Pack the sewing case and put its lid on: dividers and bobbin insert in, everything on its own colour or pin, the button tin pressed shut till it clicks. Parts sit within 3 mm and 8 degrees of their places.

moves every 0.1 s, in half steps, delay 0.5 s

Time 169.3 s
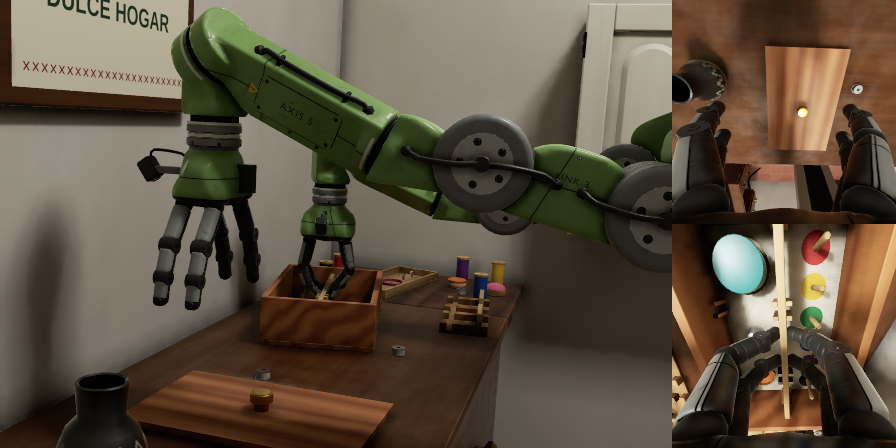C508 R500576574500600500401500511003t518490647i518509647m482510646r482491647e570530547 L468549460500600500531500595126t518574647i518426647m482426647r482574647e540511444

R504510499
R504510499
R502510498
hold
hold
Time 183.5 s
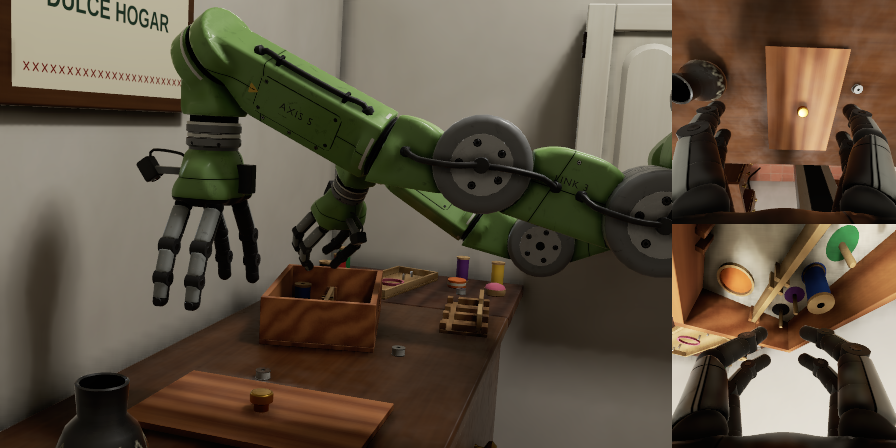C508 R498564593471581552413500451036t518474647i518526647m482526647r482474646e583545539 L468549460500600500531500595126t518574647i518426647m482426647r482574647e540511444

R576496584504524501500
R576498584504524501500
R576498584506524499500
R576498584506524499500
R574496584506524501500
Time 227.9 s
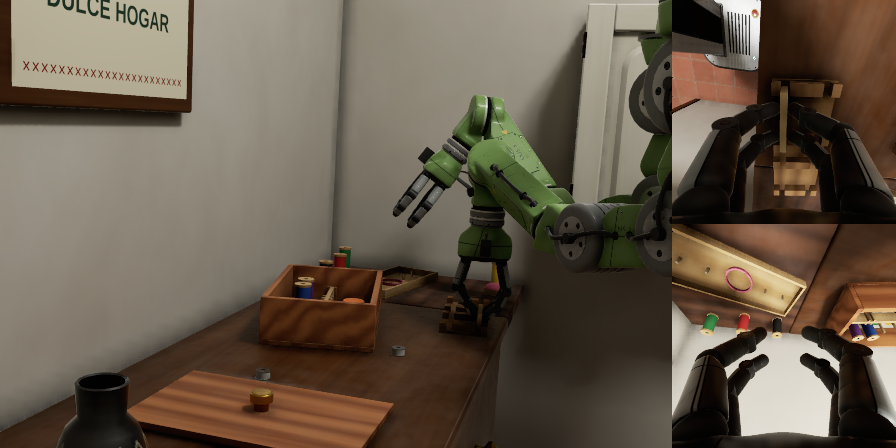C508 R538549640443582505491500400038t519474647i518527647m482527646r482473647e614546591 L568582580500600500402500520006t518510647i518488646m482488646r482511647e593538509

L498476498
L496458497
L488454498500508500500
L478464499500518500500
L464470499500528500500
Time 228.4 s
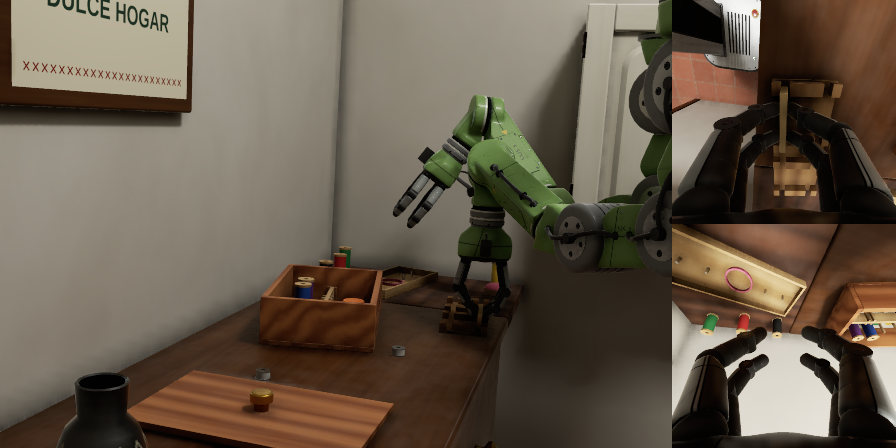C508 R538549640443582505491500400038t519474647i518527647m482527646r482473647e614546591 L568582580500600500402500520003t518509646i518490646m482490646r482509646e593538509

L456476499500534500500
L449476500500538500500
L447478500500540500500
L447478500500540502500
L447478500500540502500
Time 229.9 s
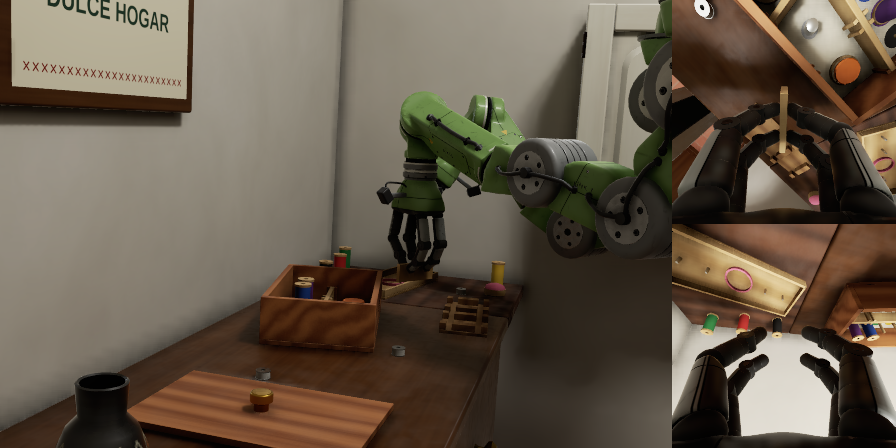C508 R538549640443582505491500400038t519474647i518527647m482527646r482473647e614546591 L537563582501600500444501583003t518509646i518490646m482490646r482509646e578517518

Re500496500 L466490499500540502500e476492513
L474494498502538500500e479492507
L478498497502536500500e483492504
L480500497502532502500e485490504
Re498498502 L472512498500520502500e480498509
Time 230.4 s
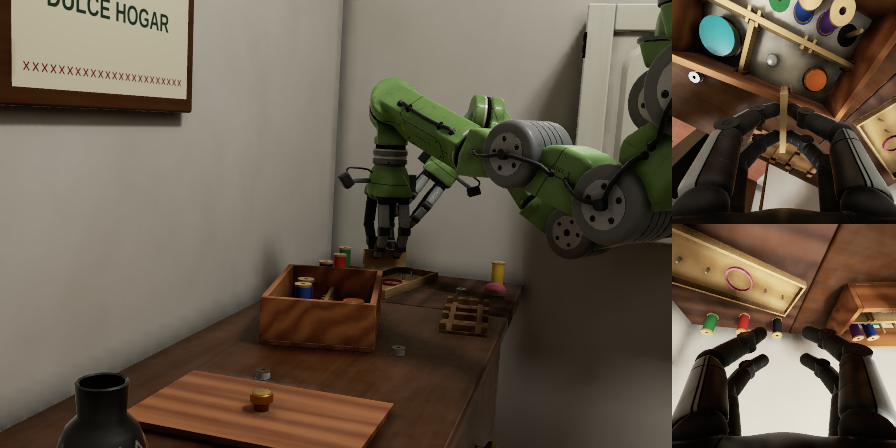C508 R538549640443582505491500400038t519474647i518527647m482527646r482473647e614547591 L524558583500600500476500597003t518509646i518490646m482490646r482509646e570511521

L464524501500508500500
L465540501
L474548498
L486550496
L496542497
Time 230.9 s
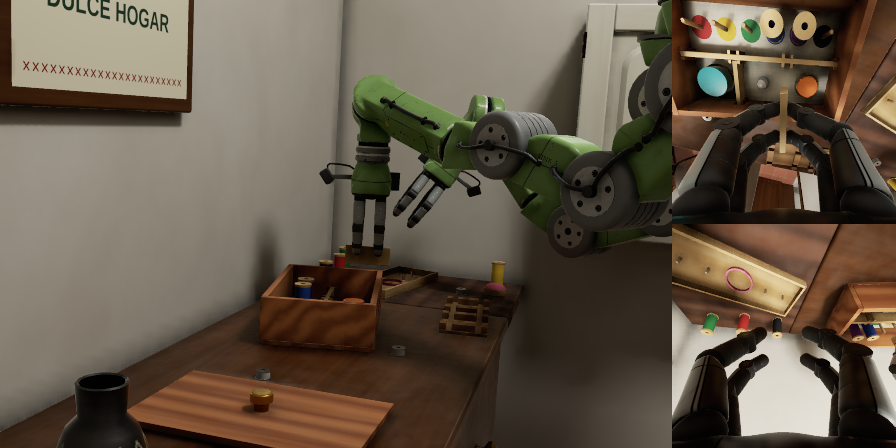C508 R538549640443582505491500400038t519474647i518527647m482527646r482473647e614546591 L517558583500600500507500600003t518509646i518490646m482490646r482509646e565508523

L503526496
hold
hold
hold
hold
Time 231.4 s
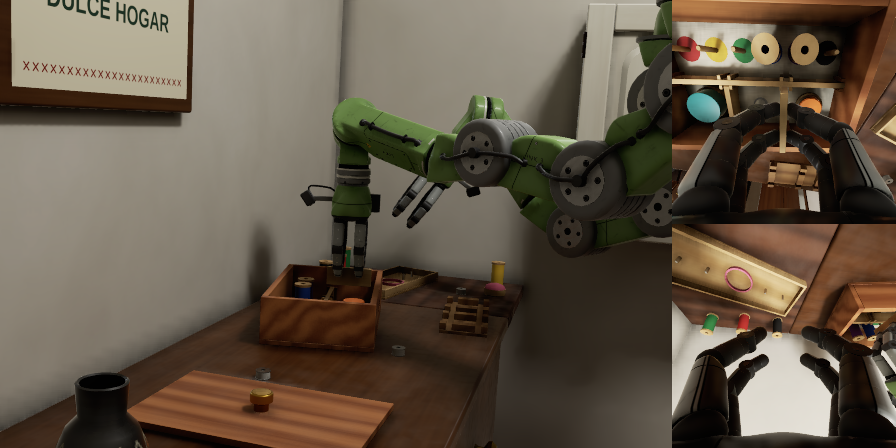C508 R538549640443582505491500400038t519474647i518527647m482527646r482473647e614546591 L509569583501600500509500600003t518509646i518490646m482490646r482509646e560511525

L505500497
L510502498
L514504498
L510506498
L504508499
L502510498
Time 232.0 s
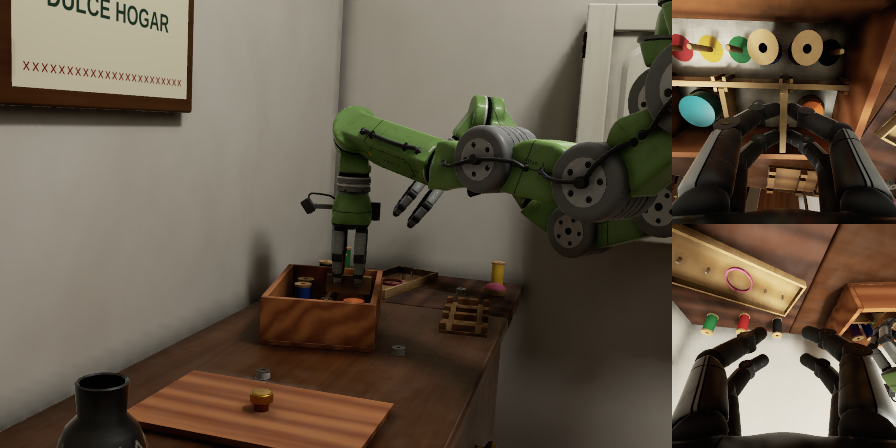C508 R538549640443582505491500400038t519474647i518527647m482527646r482473647e614546591 L510571584500600500509500600003t518509646i518490646m482490646r482509646e560513525

L503510496
L503512496
L501510496
L503510496
L503510496
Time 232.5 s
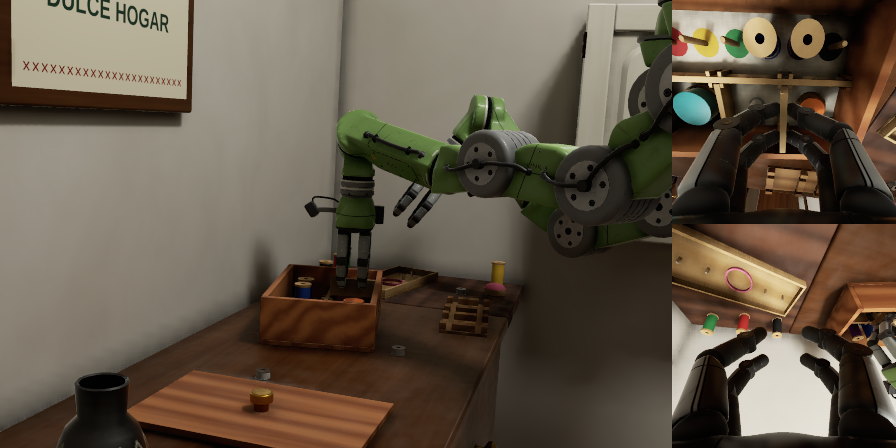C508 R538549640443582505491500400038t519474647i518527647m482527646r482473647e614546591 L511573584500600500509500600003t518509646i518490646m482490646r482509646e561515525

L503510496
L501510496
L501510496
L503510496
L503510496
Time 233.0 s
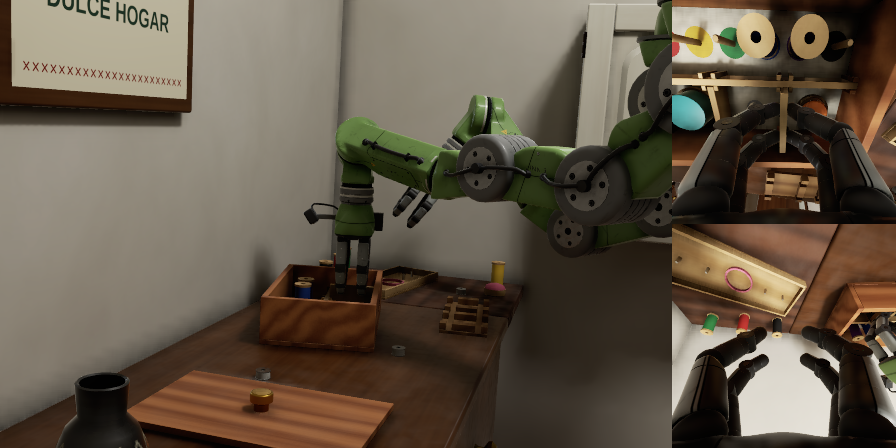C508 R538549640443582505491500400038t519474647i518527647m482527646r482473647e614546591 L511576584500600500509500600003t518509646i518490646m482490646r482509646e561517525

L503510496
L503510496
hold
hold
hold
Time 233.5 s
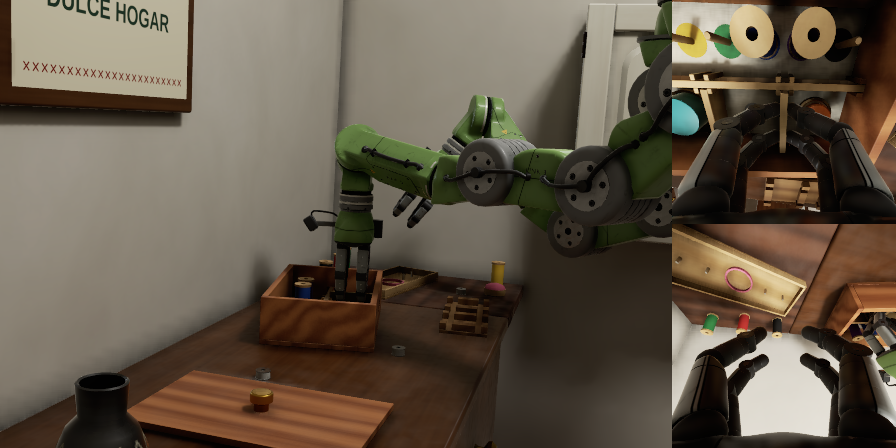C508 R538549640443582505491500400038t519474647i518527647m482527646r482473647e614546591 L511579584500600500509500600003t518509646i518490646m482490646r482509646e561518524

hold
hold
hold
hold
hold
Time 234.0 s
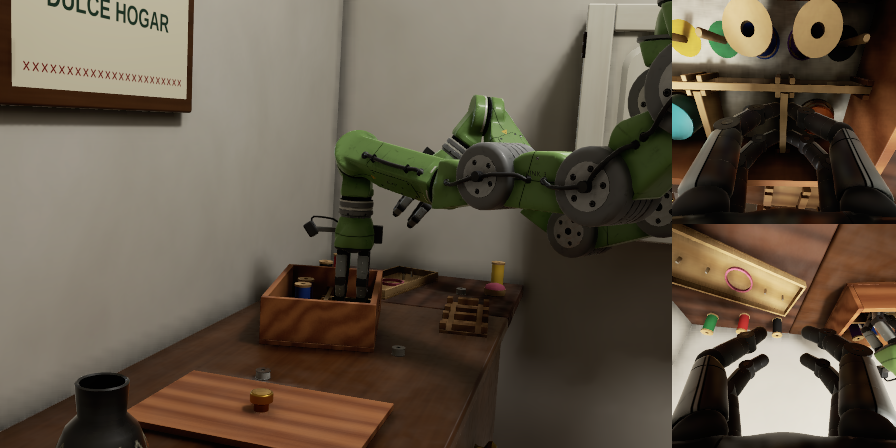C508 R538549640443582505491500400038t519474647i518527647m482527646r482473647e614546591 L511581584500600500509500600003t518509646i518490646m482490646r482509646e561519524

Lt500493497i500511495m500511495r500489495
Lt500498499i500503499m500503499r500497499
Lt500501500i500499500m500499500r500501500
Lt500501500i500499500m500499500r500501500
Lt500502500i500498500m500498500r500502500
Lt500502500i500498500m500498500r500502500
hold
Lt500502500r500503500
R500496498 L503492496t500502500
R490486499500502500500 L500474490i500499500
R475484502500508500500 L496456483t500501500m500499500
R446500508500520500500 L488454470500492500500
R421526514500530500500 L481460453500482500500
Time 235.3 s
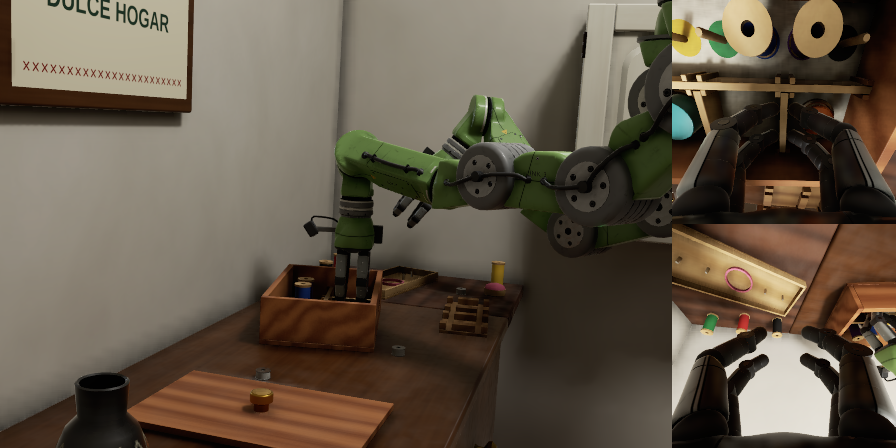C508 R538549640443582505491500400038t519474647i518527647m482527646r482473647e614546591 L511581584500600500509500600010t518512646i518487646m482486646r482512647e561519524

R402538518500536500500 L467466426500472500500
R396542521502538500500 L456468406500466500500
R394542520502540500500 L451470396498462498500
R398542517502538502500 L452470392498462498500
R415536515502536502500 L452468392498462500500
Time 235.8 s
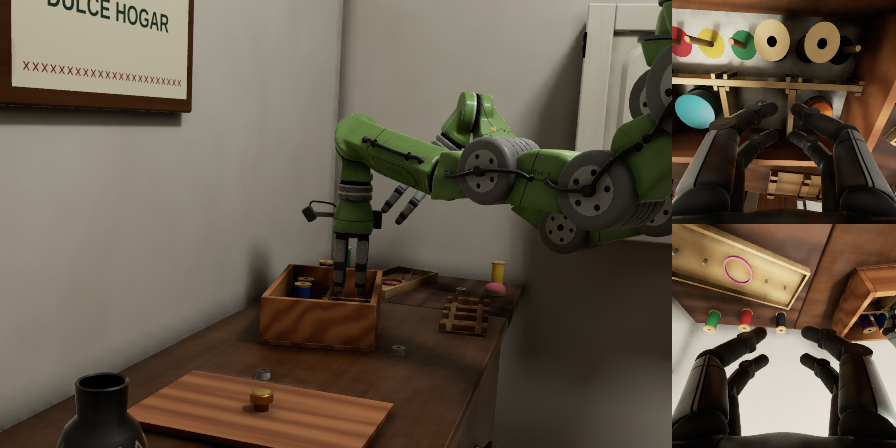C508 R531548641444582510482500402038t519474647i518527647m482527646r482473647e610544592 L510573580500600500505500600013t518514646i518486646m482486646r482514647e561517523

R435532512504530503500 L452468392498462500500
R460530508504518503500 L452468392498462500500
R479532503 L454468392498462500500
R492520501 L454468392498462500500
R500508498 L451470394498462498500
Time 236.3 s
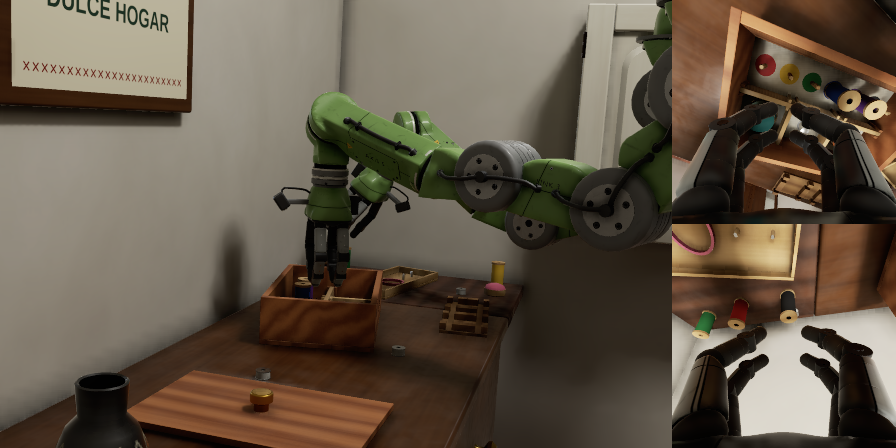C508 R504560648451583527451500413038t519474647i518527647m482527646r482473647e595543593 L498566557500600501475499597013t518514646i518485646m482485646r482514647e558518510

R502498498 L451468394500462498500
L451468394500464500500
L453470398500464500500
L457472407498466500500
L469478426498474502500
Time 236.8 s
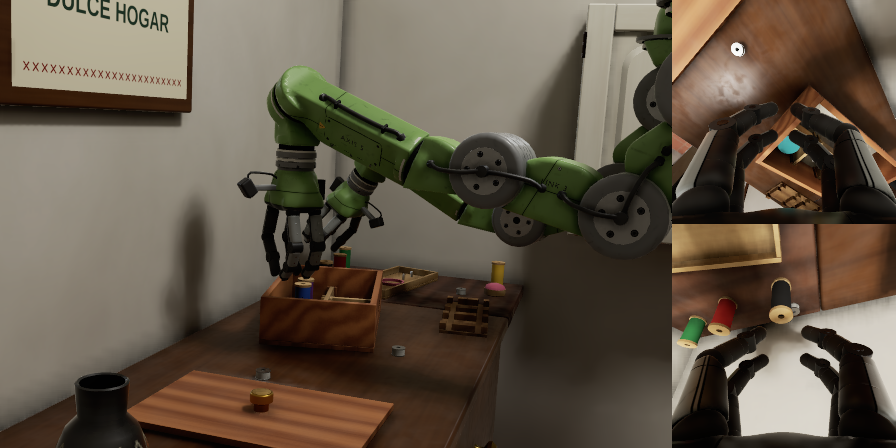C508 R496567650454582533442500418038t519474647i518527647m482527646r482473647e588542592 L485558530500600501444499583013t518514646i518485646m482485646r482514647e554516497

L479484448498482502500
L492490474
hold
L504500501500500500500
hold
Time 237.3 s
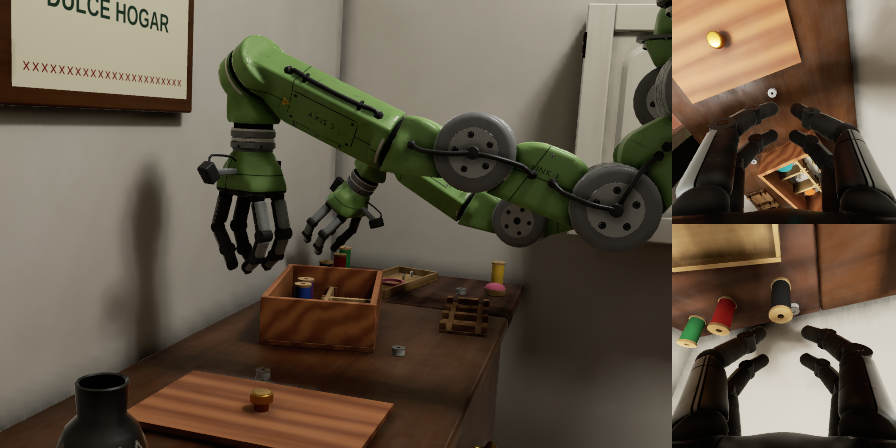C508 R496567650453582533442500418038t519474647i518527647m482527646r482473647e588542592 L473551505501600501421500562013t518514646i518485646m482485646r482514647e546510486

hold
hold
hold
hold
L504498501
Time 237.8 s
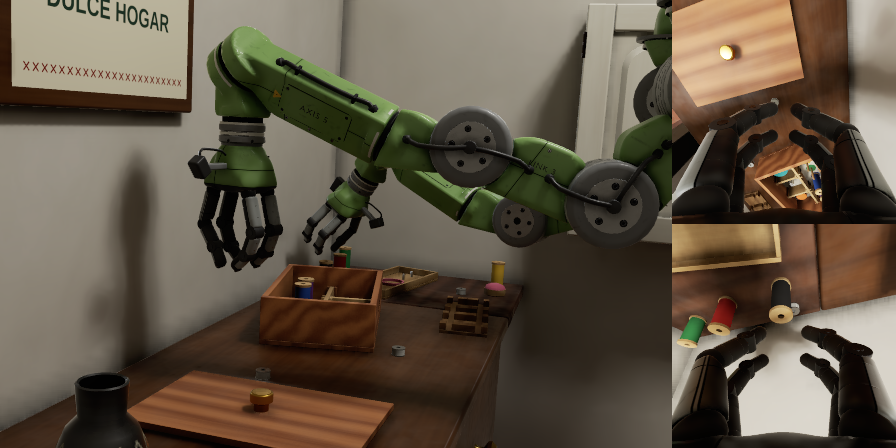C508 R496567650453582533442500418038t519474647i518527647m482527646r482473647e588542592 L471549500500600500418500557013t518514646i518485646m482485646r482514647e544508484

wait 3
R502514502
R503530505
R504536503
R504530501
R502516498500500502500
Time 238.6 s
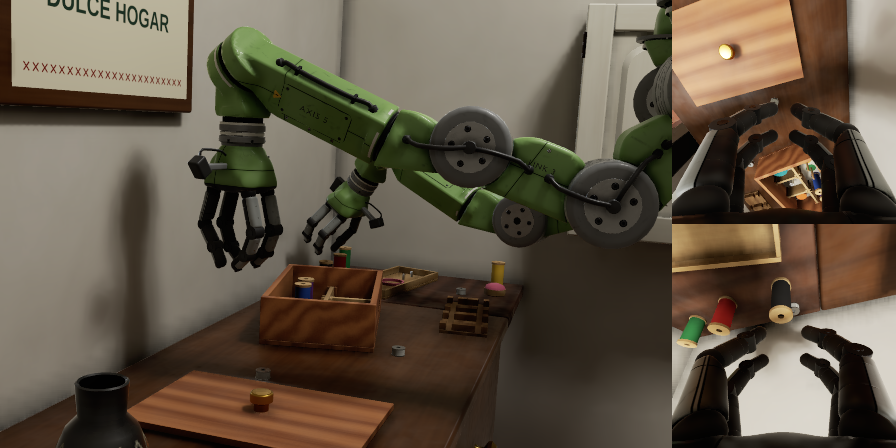C508 R496567650453582533442500418038t519474647i518527647m482527646r482473647e588542592 L471549501500600500418500557013t518514646i518485646m482485646r482514647e544508484

hold
hold
Rt500503500i500497500m500498500r500503500
Rt500505500i500492500m500492500r500508500
Rt500505500i500490500m500490500r500507500
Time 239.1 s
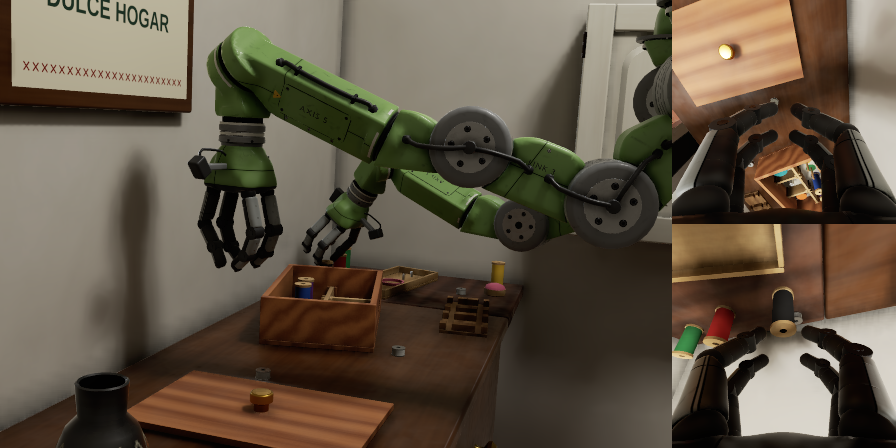C508 R496573650453582533442500418038t519474647i518527647m482527646r482473647e589544592 L471549501500600500418500557013t518514646i518485646m482485646r482514647e544508484

Rt500505500i500495500m500495500
Rt500505500i500496500m500496500r500505500
Rt500504499i500496499m500497499r500504499
R502496498i500494498
R501482490t500505498i500491497m500495498r500505498
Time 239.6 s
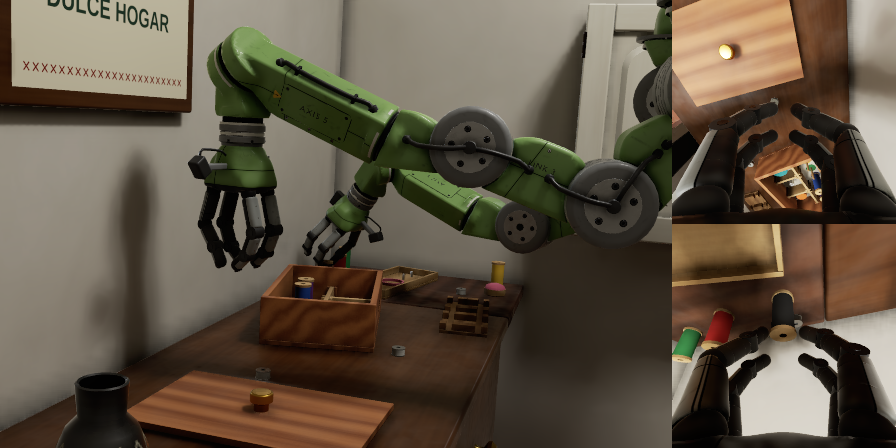C508 R496574650453582533442500418030t519477647i518523647m482523646r482477647e590545592 L471549500500600500418500557013t518514646i518485646m482485646r482514647e544508484

R499464480m500496499r500504499
R497452455500510500500i500493498
R492450430500520500500
R489450409500526500500
R488448403500526498500
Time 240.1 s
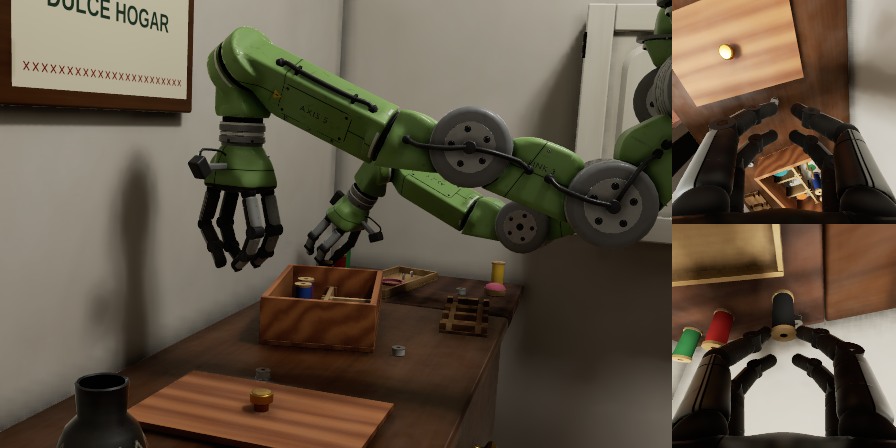C508 R496574650453582533442500418025t519480647i518521647m482517646r482483646e590545592 L471549500500600500418500557013t518514646i518485646m482485646r482514647e544508484

R487446401500526498500
R487446401500528500500
R487448401500528500500
R488450403498526500500
R491460416498524500500
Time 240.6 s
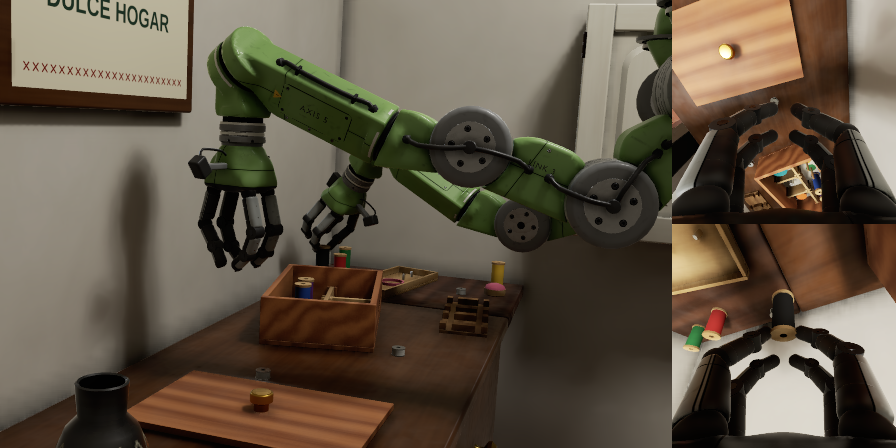C508 R494562635457582539432500427024t519480647i518520647m482513645r482487645e587543585 L471549501500600500418500557013t518514646i518485646m482485646r482514647e544508484

R494480434500520498500
R496512459500512498500
R499536478
R501548492
R502540498
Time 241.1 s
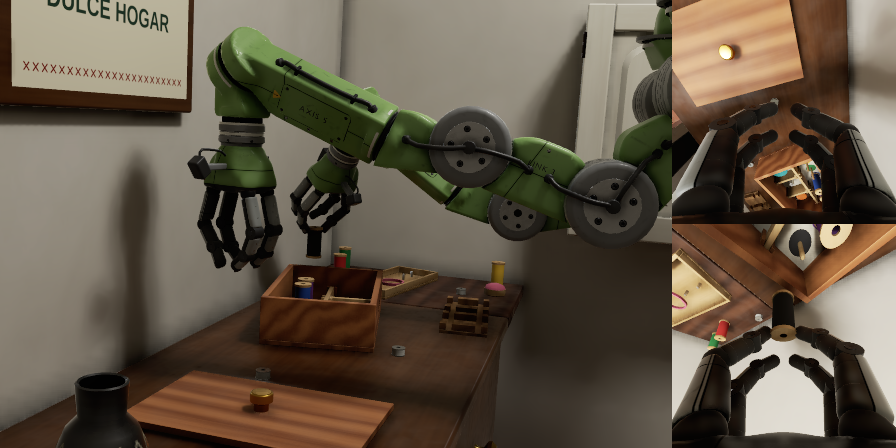C508 R491550611467582548417499444024t519480647i518520647m482513645r482487645e580536573 L471549500500600500418500557013t518514646i518485646m482485646r482514647e544508484

R504524501
hold
hold
hold
hold
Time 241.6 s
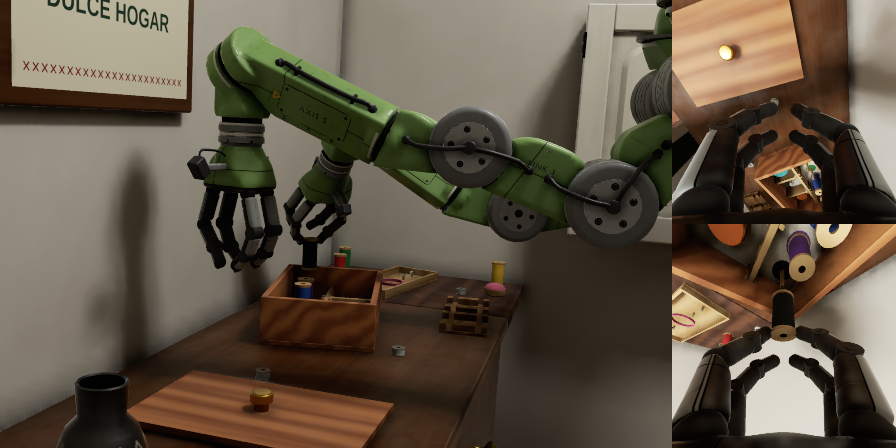C508 R490556603472582550413501451024t519480647i518520647m482513645r482487645e578536567 L471549500500600500418500557013t518514646i518485646m482485646r482514647e544508484

hold
R504498503
R503498505
hold
R504498501
hold
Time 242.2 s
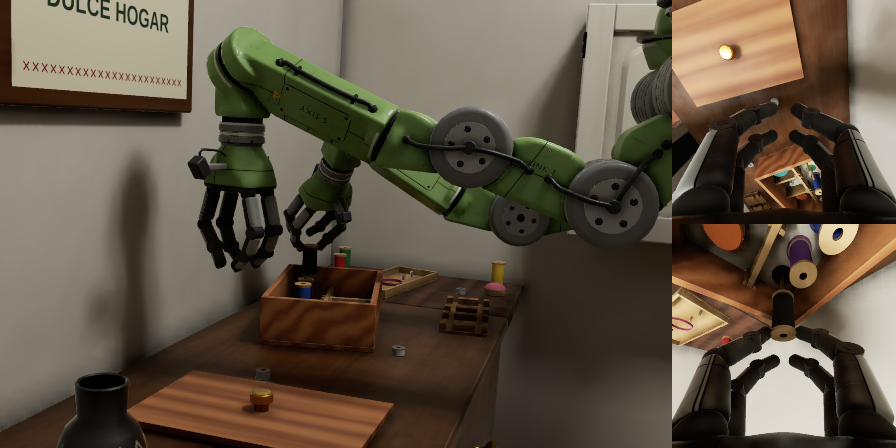C508 R490558603472582550413500451024t519480647i518520647m482513645r482487645e578538567 L471549500500600500418500557013t518514646i518485646m482485646r482514647e544508484

R504500499
R504506501
R504514501
R504516501
R502516498
R502518498
